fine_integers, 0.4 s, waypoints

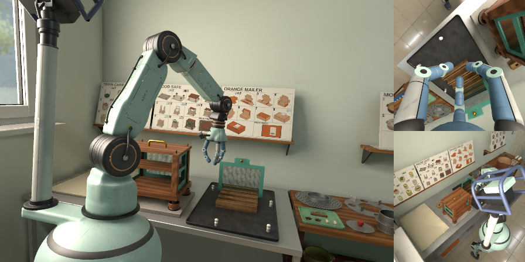R 388 -231 263, 0 5 -100, 92 38 2, 28, tips 0 -22 147, 19 11 147, -19 11 147. Base. Camera -622 -408 533, 96 25 -14, 26 -96 5
38847,-23080,26344,-17249,-25846,-677,2775,0,-2203,14679,1885,1129,14652,-1856,1109,14663,0,0,0

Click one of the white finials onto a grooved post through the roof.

36623,-35064,18236,-20812,-23285,-247,2849,0,-2227,14687,1887,1139,14659,-1953,1175,14654,-1,-3,0
